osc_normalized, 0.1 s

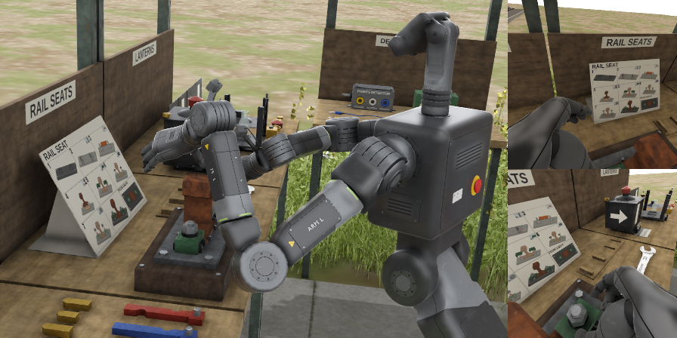R 509 160 166, 42 47 -77, 75 -67 0, 33, tips 15 14 124, 15 80 126, 6 44 74, -10 40 66, -21 39 59. L 418 404 319, 32 -56 -77, -87 -50 0, 96, tips 15 12 123, 21 -106 124, 4 -106 125, -13 -107 122, -28 -104 102. Base. Camera -615 1465 794, 58 -75 -31, -78 -62 6

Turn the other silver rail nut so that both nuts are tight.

[-0.059, -0.038, 0.079, 0.000, 0.000, 0.000, 0.02, 0.000, 0.000, 0.000, 0.000, 0.000, 0.000, 0.000, 0.000, 0.000, 0.000, 0.000, 0.000, 0.000, 0.000, 0.000, 0.000, 0.000, 0.000, 0.000, 0.000, 0.000, -1.00, 0.000, 0.000, 0.000, 0.000, 0.000, 0.000, 0.000, 0.000, 0.000, 0.000, 0.000, 0.000, 0.000, 0.000, 0.000, 0.000, 0.000, 0.000]
